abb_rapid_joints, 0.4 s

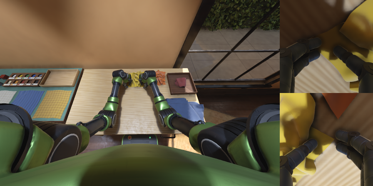R joints -16 19 78 17 -62 151, 614 -35 818, -2 -2 -100, -74 -67 2, 29, tips 0 -23 146, 12 23 147, -12 23 147. L joints -6 17 81 25 -68 137, 617 120 818, -1 2 -100, 69 -72 -2, 20, tips 0 20 145, 12 -16 146, -12 -17 147. Torso joints 638. Base. Head 0 62. Camera 98 0 1625, 47 0 -88, 0 -100 0
T_ROB_R: MoveAbsJ [-16.4,19.3,77.9,17.5,-62.4,151.2], vmax, fine, tool0;
T_ROB_R: g_MoveTo 29.0;
T_ROB_R: Set_thumb [0.0,-23.4,145.6];
T_ROB_R: Set_index [11.5,22.7,146.7];
T_ROB_R: Set_middle [-11.5,22.8,146.8];
T_ROB_L: MoveAbsJ [-6.4,17.1,80.9,25.4,-68.0,136.6], vmax, fine, tool0;
T_ROB_L: g_MoveTo 19.6;
T_ROB_L: Set_thumb [0.0,19.9,145.5];
T_ROB_L: Set_index [11.5,-16.3,146.2];
T_ROB_L: Set_middle [-11.5,-17.3,146.6];
Set_torso [638.1];
Set_base [0.0,0.0,0.0];
Set_head [-0.1,62.0];

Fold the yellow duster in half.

T_ROB_R: MoveAbsJ [-17.5,15.7,82.9,16.5,-63.7,152.9], vmax, fine, tool0;
T_ROB_R: g_MoveTo 29.5;
T_ROB_R: Set_thumb [0.0,-23.3,145.3];
T_ROB_R: Set_index [11.5,23.1,146.8];
T_ROB_R: Set_middle [-11.5,22.2,146.2];
T_ROB_L: MoveAbsJ [-3.7,13.1,86.0,26.2,-70.7,134.9], vmax, fine, tool0;
T_ROB_L: g_MoveTo 0.0;
T_ROB_L: Set_thumb [0.0,2.7,139.5];
T_ROB_L: Set_index [11.5,-4.3,142.2];
T_ROB_L: Set_middle [-11.5,-4.4,142.7];
Set_base [0.0,0.1,0.0];
